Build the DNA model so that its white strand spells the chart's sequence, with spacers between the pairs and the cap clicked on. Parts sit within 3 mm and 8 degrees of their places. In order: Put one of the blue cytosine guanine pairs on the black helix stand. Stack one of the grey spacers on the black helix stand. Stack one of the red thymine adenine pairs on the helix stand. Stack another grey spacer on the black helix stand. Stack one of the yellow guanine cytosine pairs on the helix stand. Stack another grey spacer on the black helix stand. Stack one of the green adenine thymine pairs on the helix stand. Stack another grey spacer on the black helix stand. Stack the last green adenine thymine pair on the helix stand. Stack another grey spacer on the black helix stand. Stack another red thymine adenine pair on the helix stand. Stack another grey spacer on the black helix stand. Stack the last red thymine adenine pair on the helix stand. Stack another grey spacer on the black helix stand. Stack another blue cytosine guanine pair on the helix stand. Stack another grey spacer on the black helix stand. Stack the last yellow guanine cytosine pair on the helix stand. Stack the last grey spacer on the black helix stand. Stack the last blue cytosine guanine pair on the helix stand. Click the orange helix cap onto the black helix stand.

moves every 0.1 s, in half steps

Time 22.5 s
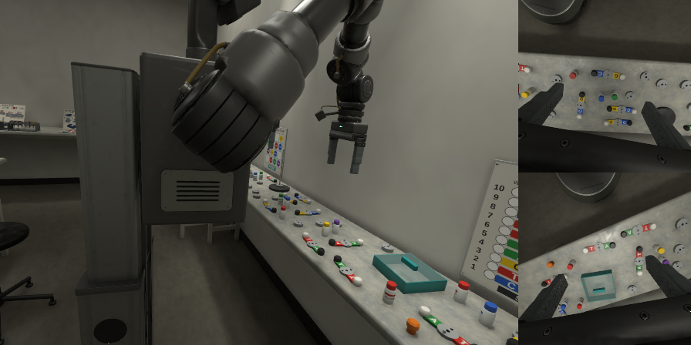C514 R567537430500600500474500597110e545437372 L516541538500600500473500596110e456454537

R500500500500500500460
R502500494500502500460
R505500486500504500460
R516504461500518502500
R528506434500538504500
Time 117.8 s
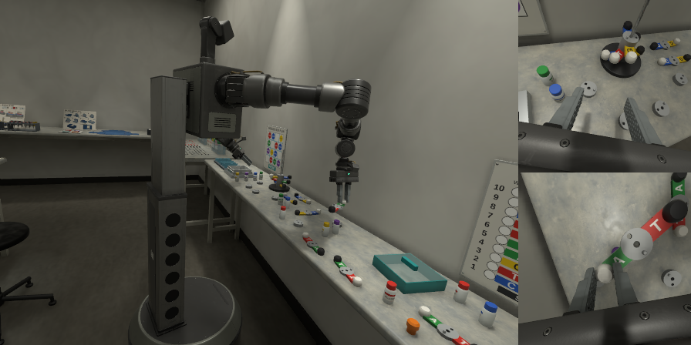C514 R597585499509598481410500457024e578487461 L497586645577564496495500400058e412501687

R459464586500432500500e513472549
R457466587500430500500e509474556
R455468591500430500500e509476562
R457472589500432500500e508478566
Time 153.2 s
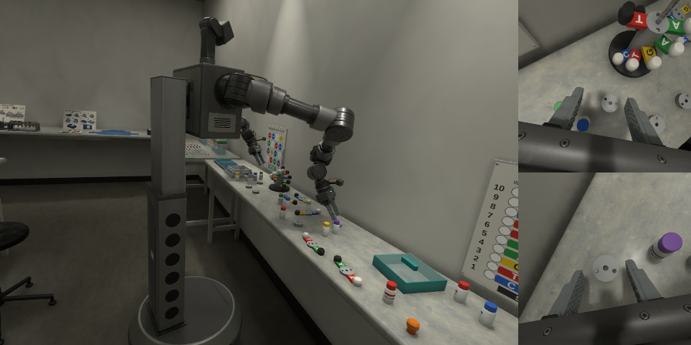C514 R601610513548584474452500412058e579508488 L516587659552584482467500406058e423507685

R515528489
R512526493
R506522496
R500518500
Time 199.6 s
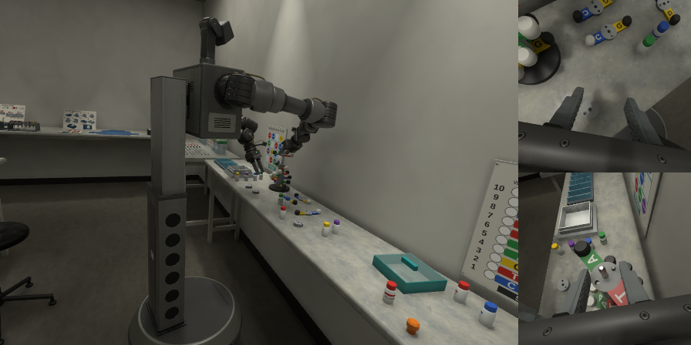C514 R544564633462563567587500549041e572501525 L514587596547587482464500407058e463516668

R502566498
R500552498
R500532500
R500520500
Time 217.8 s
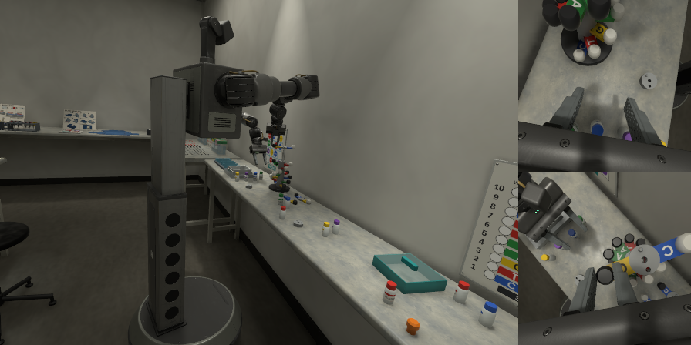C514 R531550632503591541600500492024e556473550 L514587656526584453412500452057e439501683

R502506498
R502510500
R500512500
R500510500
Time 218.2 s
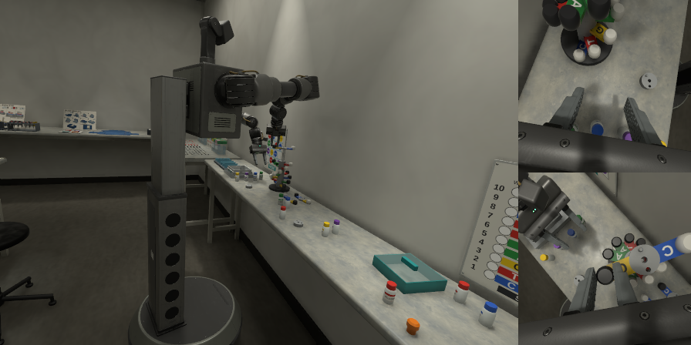C514 R531552632503591541600500492024e556474550 L514587656526584453412500452057e439501683

R500508498
R500504498
R500506498
R500508500
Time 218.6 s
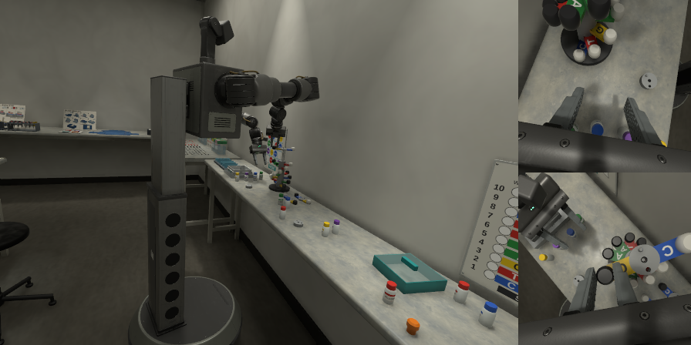C514 R531553631503591541600500492024e556475551 L514587656526584453412500452057e439501683

R500510500
hold
hold
hold
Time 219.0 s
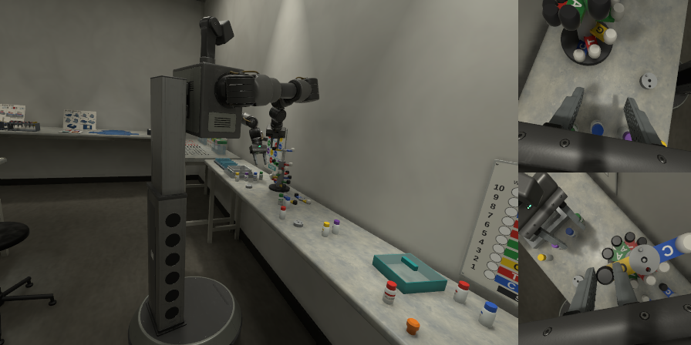C514 R531554632503591541600500492024e556476551 L514587657526584453412500452057e439501683

R500510500
R500524500
R500546500
R500558500502500500500
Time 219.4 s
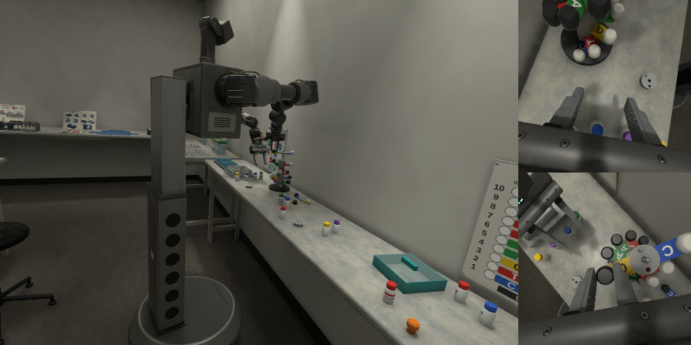C514 R531560632503591541600500492024e556478551 L514587656526584453412500452057e439501683

R500558500
R502546500
R500528500
R500518500
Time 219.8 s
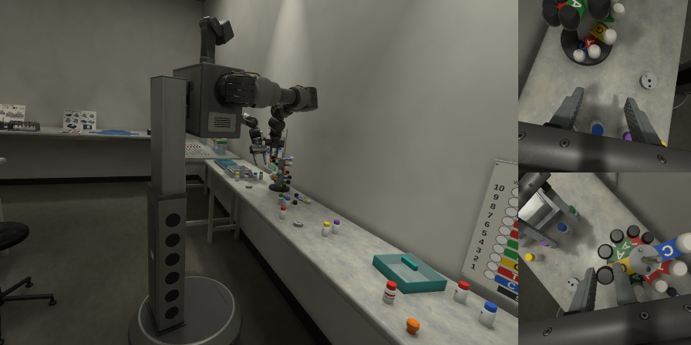C514 R531568632503591541600500492024e556485551 L514587656526584453412500452057e439501683

R500512500
R500510500
hold
R500502500
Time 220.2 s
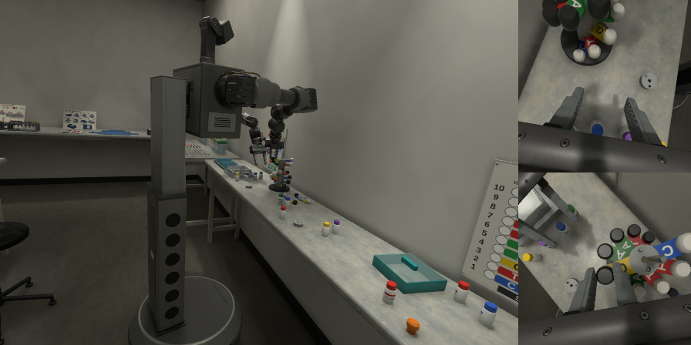C514 R531570632504591542600500492024e556486552 L514587656526584453412500452057e439501683

hold
hold
R500502500500500500515
hold
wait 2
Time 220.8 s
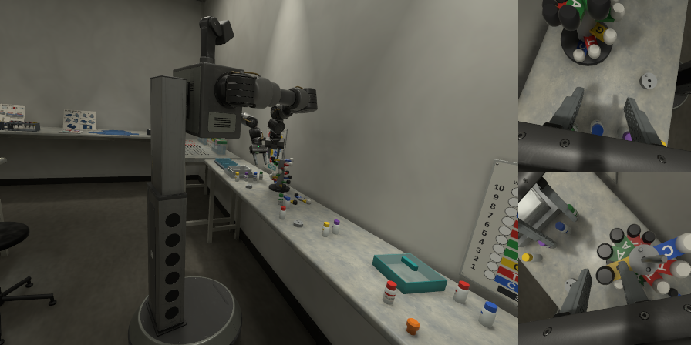C514 R531570632504591541600500492039e556487552 L514587656526584453412500452057e439501683

hold
hold
R500492496
R499482490
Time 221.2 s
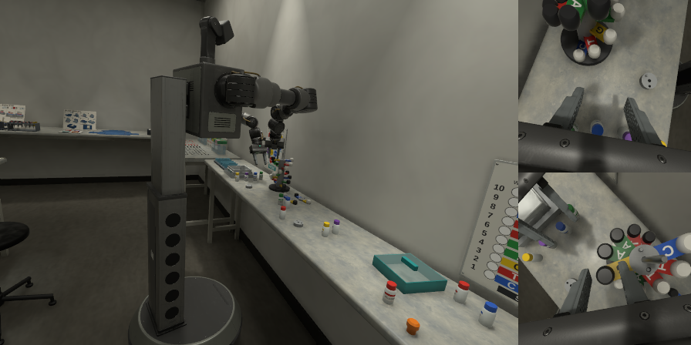C514 R531570631504591541600500492039e556486552 L514587656526584453412500452057e439501683

R499470484
R501464474e515466481
R507476452
R518498421
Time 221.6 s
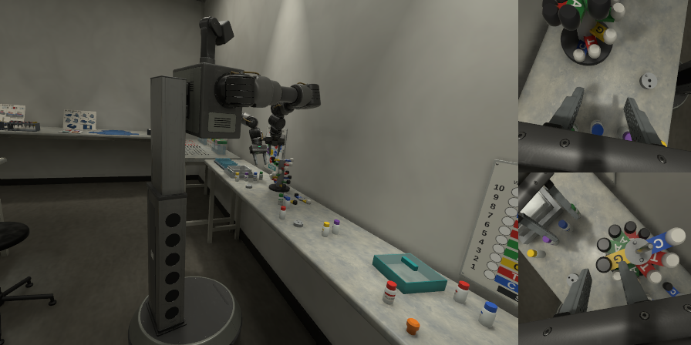C514 R531564627504591542600500492039e559481548 L514587657526584453412500452057e439501683

R524524396500500500519
R530536386
R530540384502502500500
R528540388506504500500
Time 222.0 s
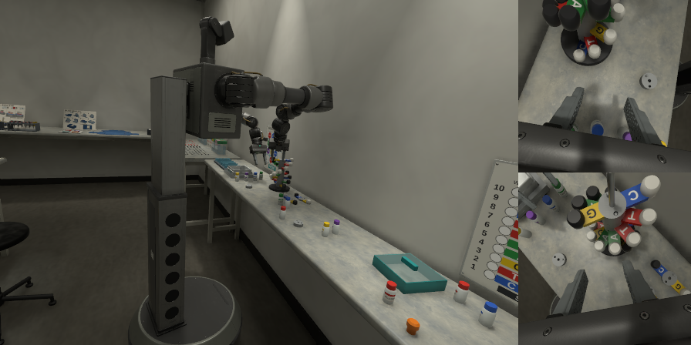C514 R537569606504590542600499491057e570485532 L514587656526584453412500452057e439501683

R526542390508504500500
R528542390510506499500e542538386
R530542390510506499500e535544376
R530542390510506499500e529550364
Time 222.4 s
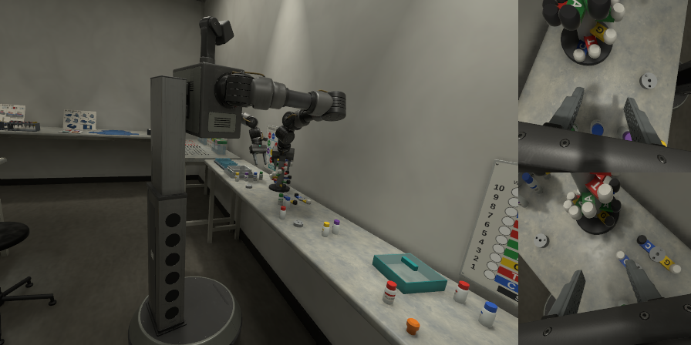C514 R542577586506588548599500488058e578492511 L514587657526584453412500452057e439501683

R528544388510506499500e518556353
R528542390510506499500e505556341
R528542388510506497500
R528540388510506497500
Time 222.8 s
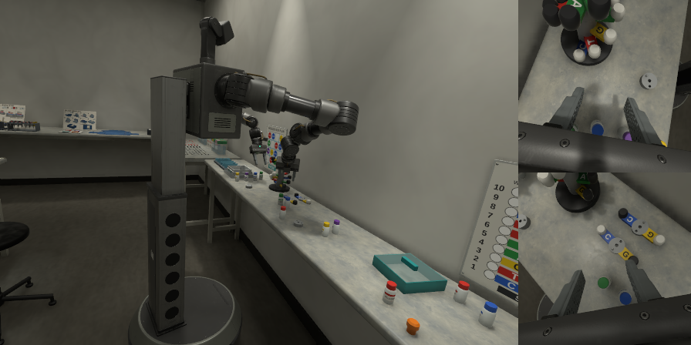C514 R547586564509584553599500484058e580503481 L514587657526584453412500452057e439501683

R526540388512506497500
R526540388512506499500
R524540387514508497500
R524536387514508497500
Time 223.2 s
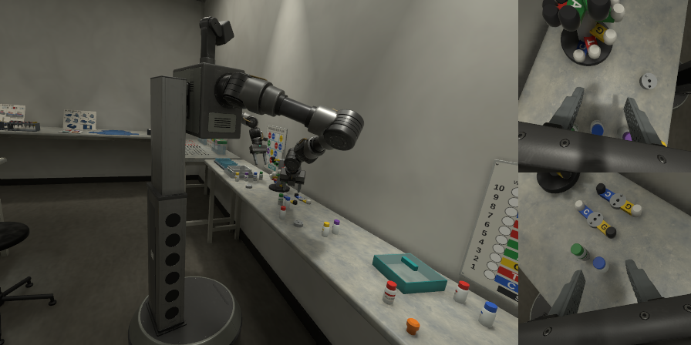C514 R552593543512580559598500479058e570511448 L514587656526584453412500452057e439501683

R522536387512506495500e433492382
R520536389512506495500e441482405
R516538389510504497500
R512540391
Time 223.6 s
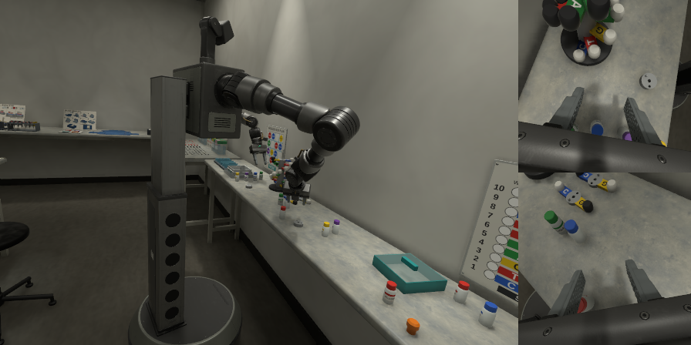C514 R556600521516575564597500475058e558509428 L514587656526584453412500452057e439501683

R506538399
R499532418
R497526438
R498518460
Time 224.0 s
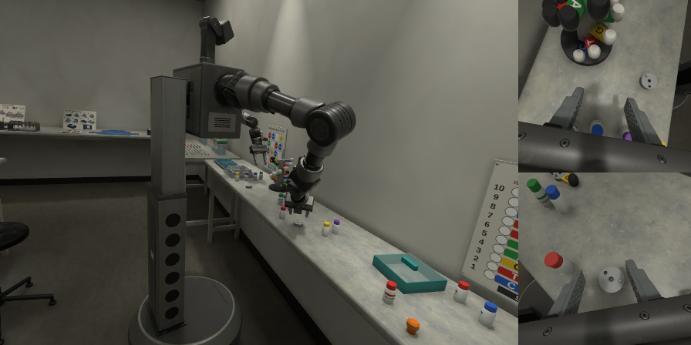C514 R556607505516575565597500475058e552506420 L514587656526584453412500452057e439501683

R499510478
R499504490
R500502496500502500500
R500500500
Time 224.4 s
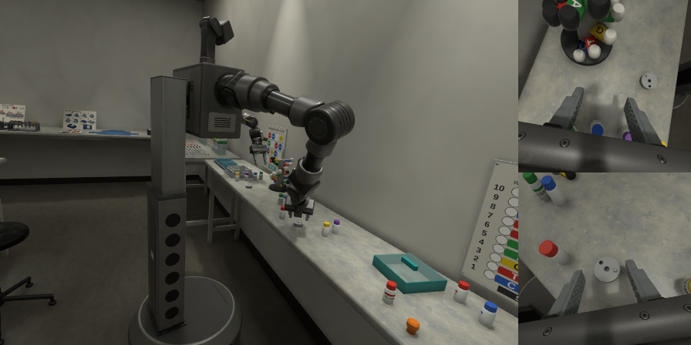C514 R556608501517575564597500475058e551505420 L514587656526584453412500452057e439501683

hold
R500500502
R502506506
R505514512500498500500
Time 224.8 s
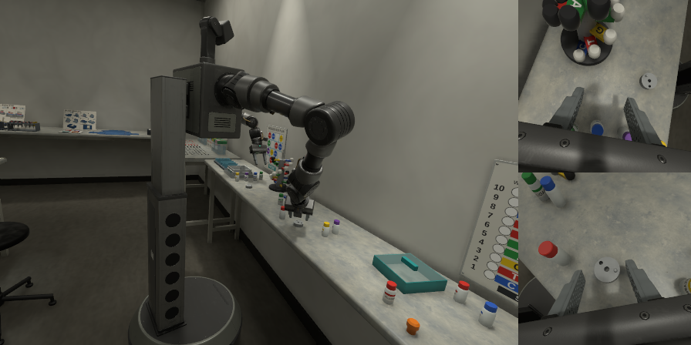C514 R556608502517575564597500474058e551506420 L514587656526584453412500452057e439501683

R507524518
R507528518500496500500
R505528512
R502522506
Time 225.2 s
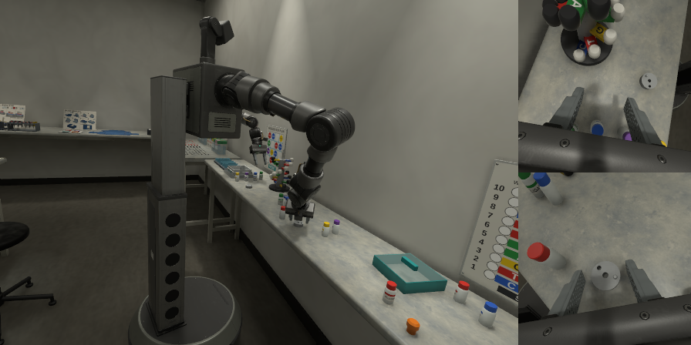C514 R557613505516575565597500476058e553510424 L514587656526584453412500452057e439501683

R500518502
R498512502500500498478
R498508500
hold
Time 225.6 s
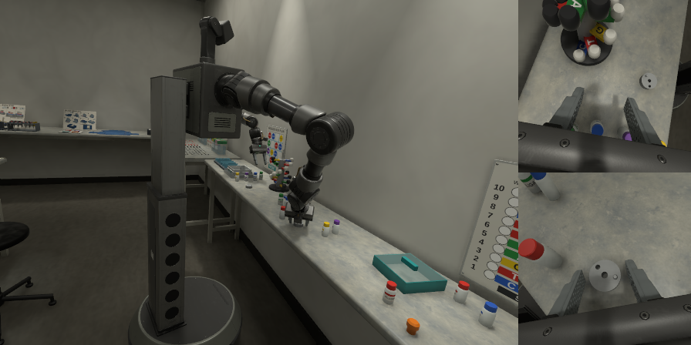C514 R557616505516574565597499476051e554512425 L514587656526584453412500452057e439501683

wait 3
R500500500500500500494
hold
hold
R500486500
R498474502
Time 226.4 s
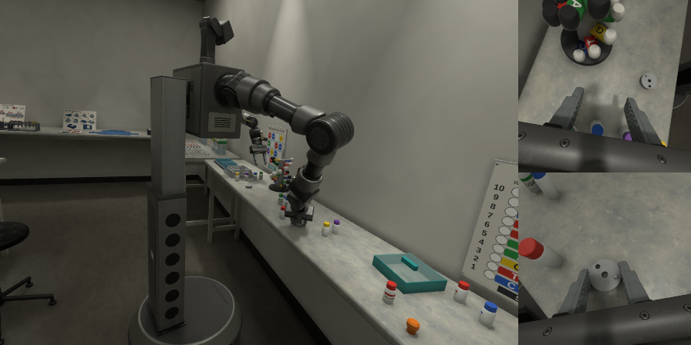C514 R557616505516575565597499476041e554512425 L514587656526584453412500452057e439501683

R499458516
R498450534
R500444566500502502500
R499440590
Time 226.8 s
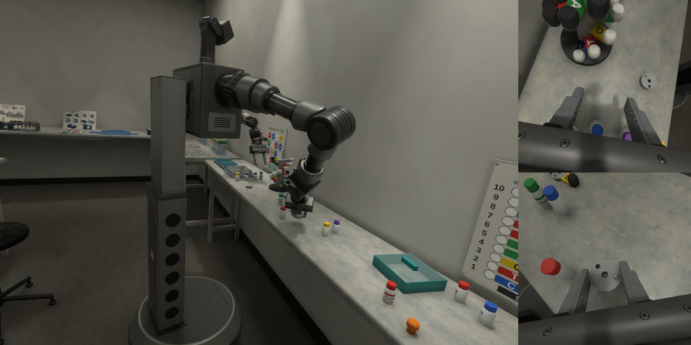C514 R557607511516575565597500476041e554509424 L514587656526584453412500452057e439501683

R498440608502504500500e539508548
R498442614500504500500
R496448612500506500500
R496448614500506500500
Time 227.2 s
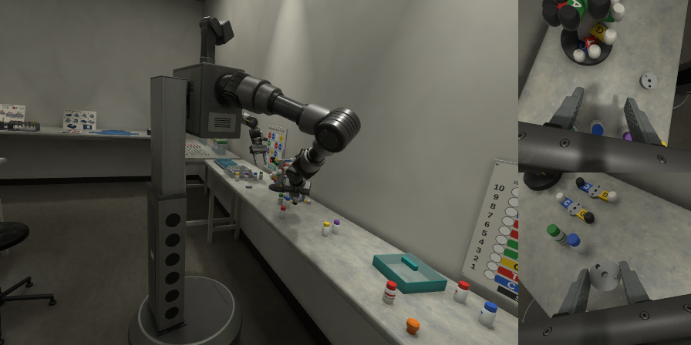C514 R557596532518575564596500473041e562511435 L514587656526584453412500452057e439501683

R492448615500506500500
R492448615500506500500
R492446615500506500500e559486629
R490446615500506500500
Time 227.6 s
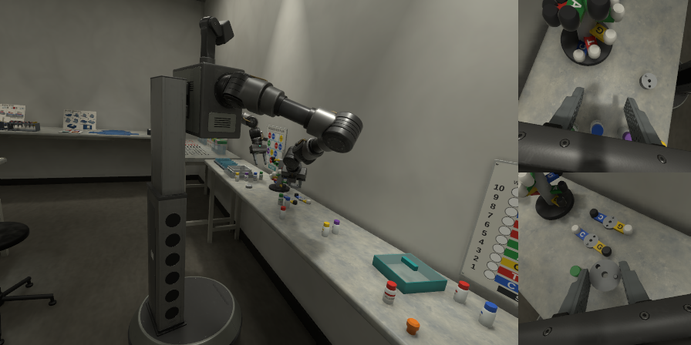C514 R555586554521574564595500469041e572512455 L514587656526584453412500452057e439501683

R488444613500506500500
R486444611498506500500
R486442609498506500500
R484442609500506500500
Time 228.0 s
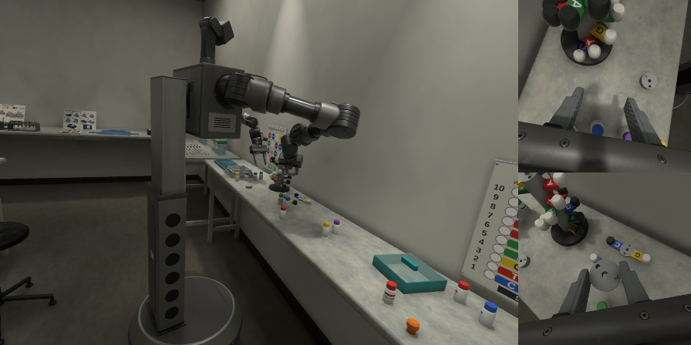C514 R553576575523574563594500466041e580503485 L514587656526584453412500452057e439501683

R482440611500508500500e495424667
R482442609500508500500e481418657
R482440609500508500500e470422644
R480444607500506500500
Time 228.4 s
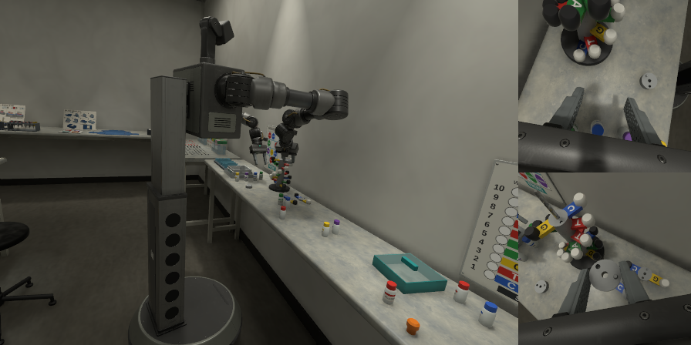C514 R550564596526574562592500462041e578489514 L514587657526584453412500452057e439501683

R480444609500506500500
R482448609500506500500
R486456605
R488464601500502500500
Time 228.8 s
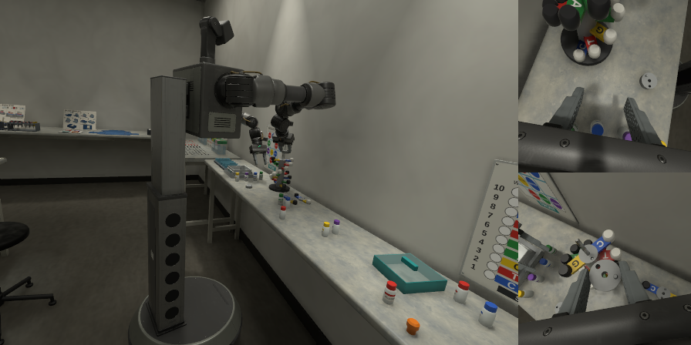C514 R547555617528574561591500458041e569480533 L514587656526584453412500452057e439501683

R493476585
R496484568
R499494546
R500498528
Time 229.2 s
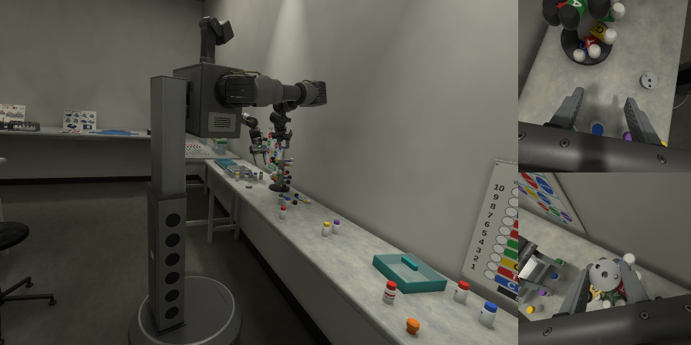C514 R546551631528575560591499458041e563479543 L514587657526584453412500452057e439501683

R501500512
hold
hold
hold
R500502500
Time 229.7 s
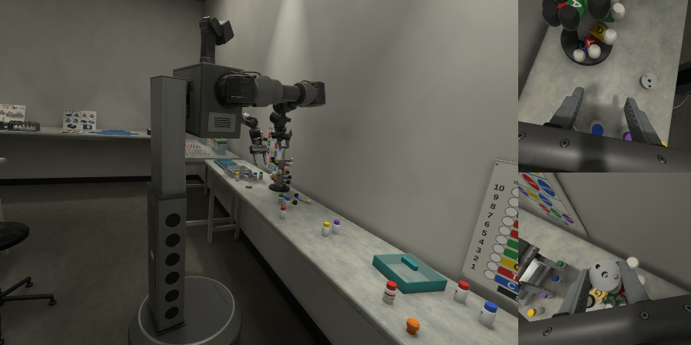C514 R546551633528574561591500458041e562480544 L514587656526584453412500452057e439501683

R500506500498502502500
R500510500
R500514500
R498518498
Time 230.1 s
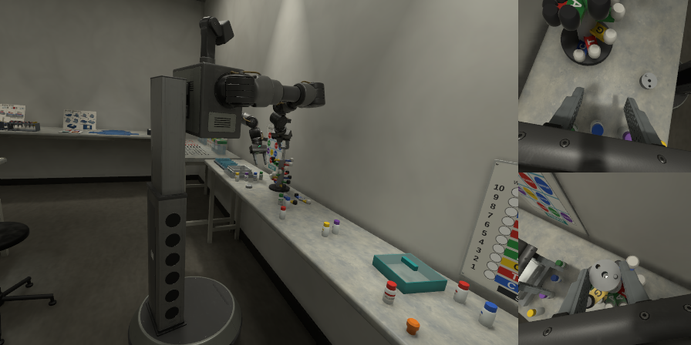C514 R546553633528575560590500457041e562481544 L514587657526584453412500452057e439501683

R500518498
R500512498
R500506500
hold
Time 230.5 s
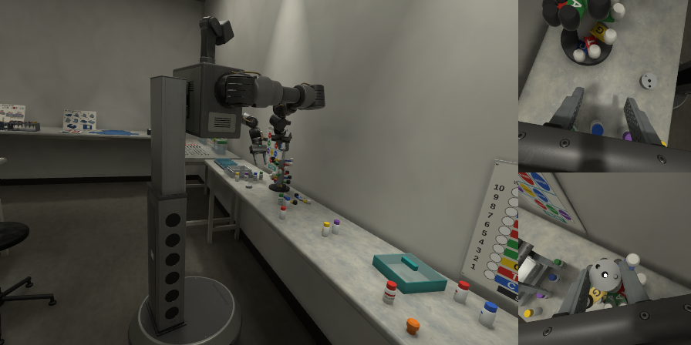C514 R546556633528575560590500457041e562483544 L514587656526584453412500452057e439501683

hold
hold
R500508500
R500520500e498508502
R500542500
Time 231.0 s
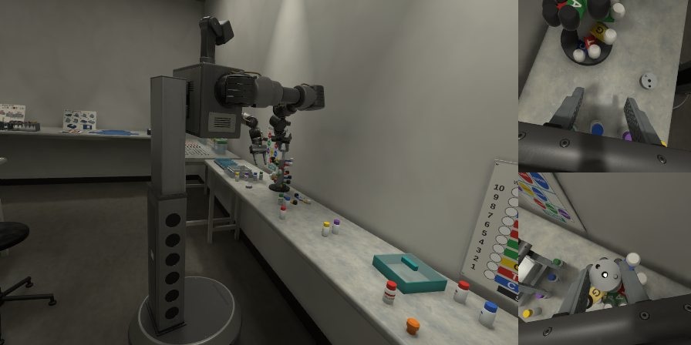C514 R546557633528575560590500457041e562484544 L514587656526584453412500452057e439501683

R500554500
R500554500
R500540500
R500528500
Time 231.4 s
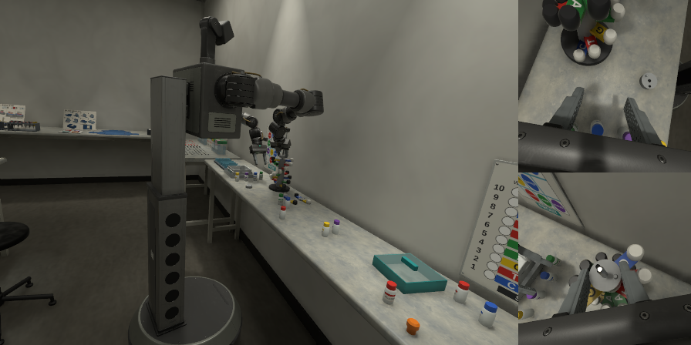C514 R546567633528575560590500457041e562490545 L514587656526584453412500452057e439501683

R500520500
hold
hold
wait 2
R500502500500500500514
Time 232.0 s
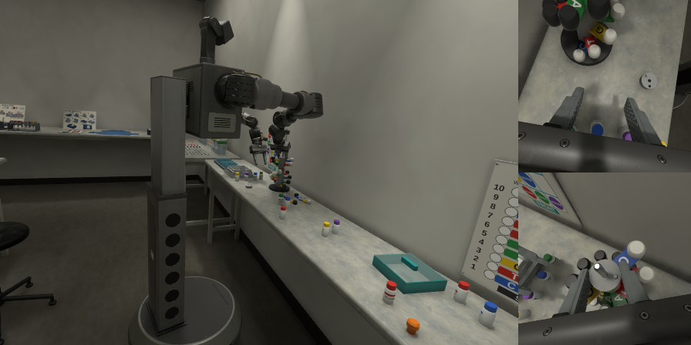C514 R546569633528575560590500457041e562492545 L514587656526584453412500452057e439501683

hold
hold
hold
R498498498
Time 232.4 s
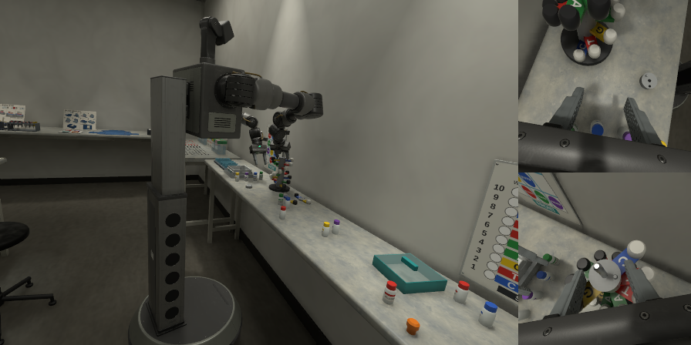C514 R546569633528575560590500457055e562492545 L514587657526584453412500452057e439501683

R496490492
R493478482
R488460467
R483448453500504500500
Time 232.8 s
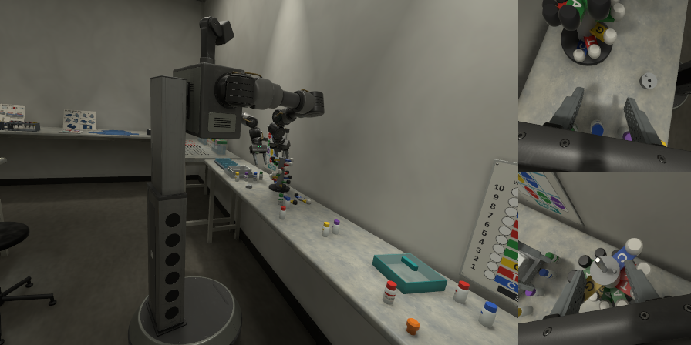C514 R544566630528575560591500457055e563489543 L514587657526584453412500452057e439501683

R497450440496520502500
R512466433494536504503e491456513
R534490432492554506500e476450529
R550514431490568507500e460446544
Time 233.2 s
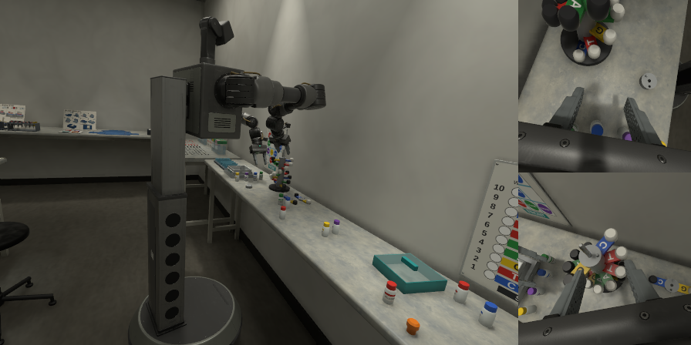C514 R546559618537577552581501441058e562481544 L514587656526584453412500452057e439501683

R562536432488576509500e453446549
R565552436489578511500e453460547
R565564438491578511500e462496540
R561572445493578512500e479536527
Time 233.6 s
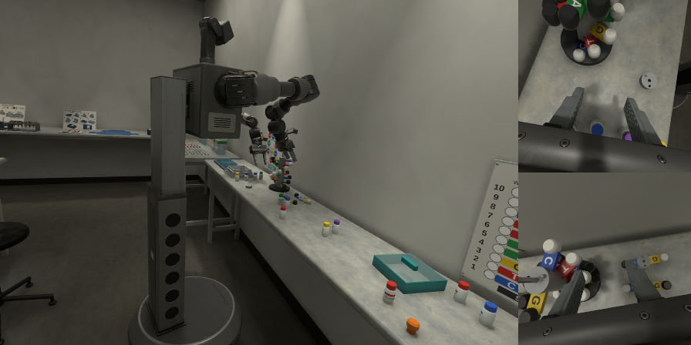C514 R558567606551583524543500410058e554474552 L514587657526584453412500452057e439501683

R555582447497578512500e493566514
R551588449497576514500e499576510
R545590453499576514500
R540592458501576514500
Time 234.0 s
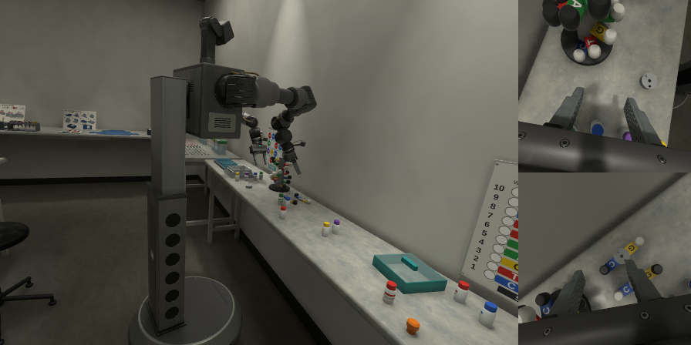C514 R568584596548587497493500400058e553487554 L514587657526584453412500452057e439501683

R530596460503572512500
R524594465505566510500
R517584475504548508500
R511570481502532504500
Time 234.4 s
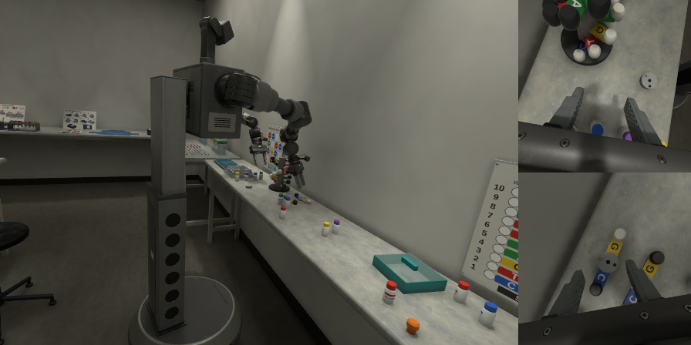C514 R573601590536591480452500412058e550504555 L514587657526584453412500452057e439501683

R505550490502516502500
R502530494
R500514498
hold
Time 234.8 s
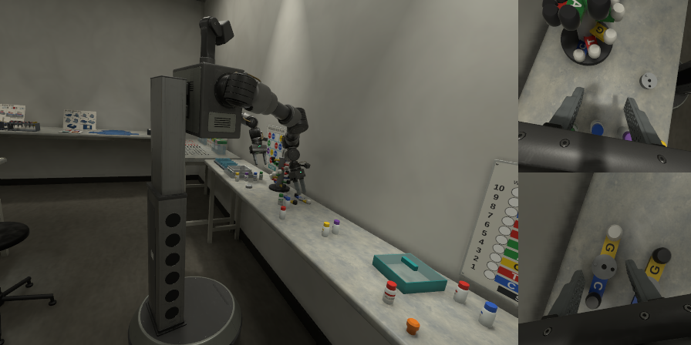C514 R573609588534591478445500416058e548510555 L514587657526584453412500452057e439501683

hold
hold
R504506500
R508512498
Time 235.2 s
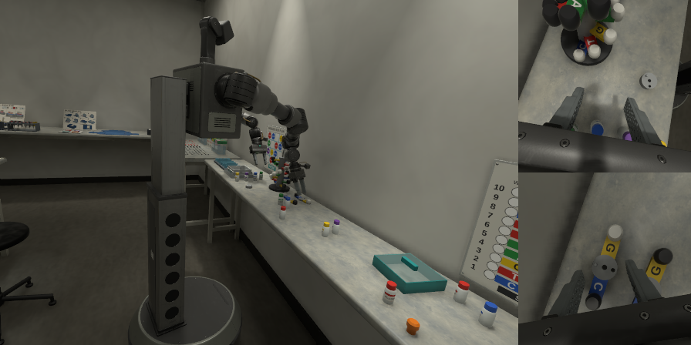C514 R574609588534591478446500416058e548510555 L514587656526584453412500452057e439501683

R510524495
R512528495
R508528496500498500500
R504524498
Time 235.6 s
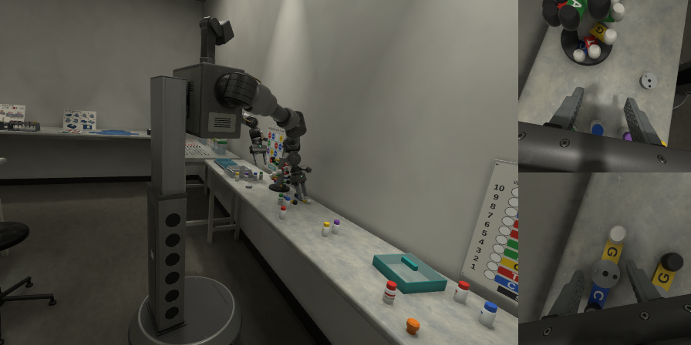C514 R575614587534591478446500416058e547514555 L514587656526584453412500452057e439501683

R500518498
R502512500
hold
R500502500
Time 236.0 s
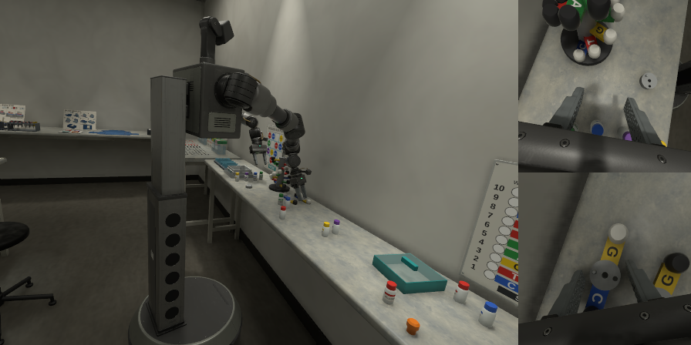C514 R576617587534591478446500416058e545516555 L514587656526584453412500452057e439501683

hold
R500500500500500500478
hold
hold
hold
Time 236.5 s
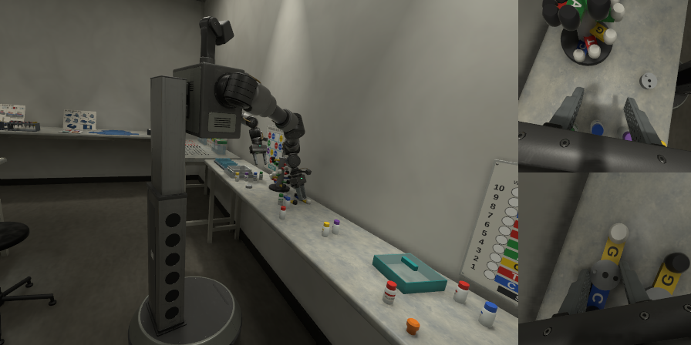C514 R576617587534591478446500416041e545516555 L514587656526584453412500452057e439501683

hold
R500500500500500500494
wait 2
R500486500
R500468500500498500500
R496438506500488500500
R487416513500472500500
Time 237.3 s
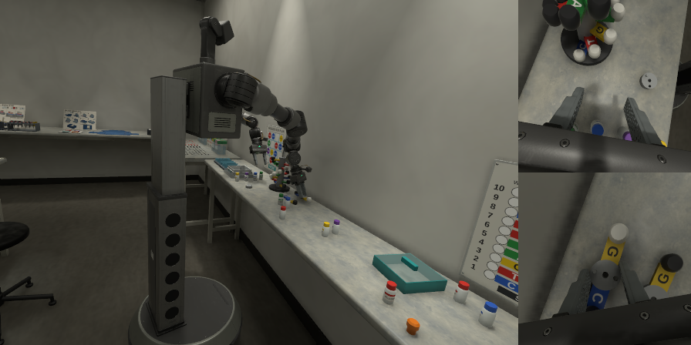C514 R575611588535591479448500414041e549512554 L514587657526584453412500452057e439501683

R477408521500452500500
R471414528498440500500
R466424532498432500500
R464428538500430500500
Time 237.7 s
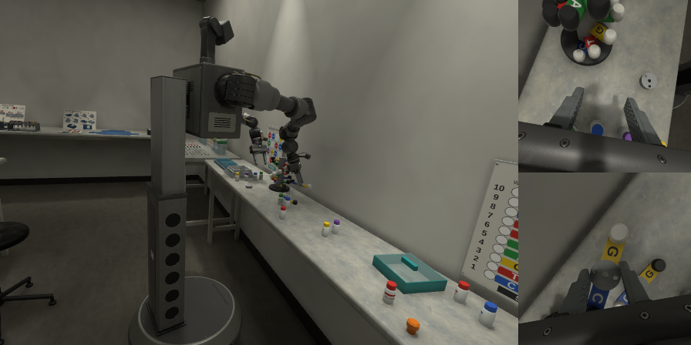C514 R570595593540591493482500402041e556497551 L514587656526584453412500452057e439501683

R462430540500430500500
R460430544500430500500
R460430544500430500500
R463430548500430502500e507430488
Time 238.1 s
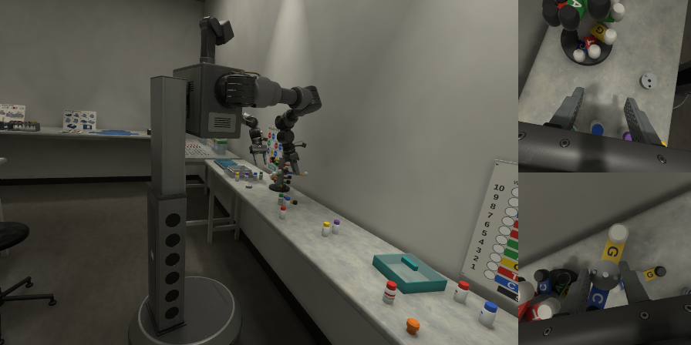C514 R563582601540591511528500404041e559484549 L514587656526584453412500452057e439501683

R463428550500430502500
R465428550500430500500
R465430550500430500500
R467430552500430500500
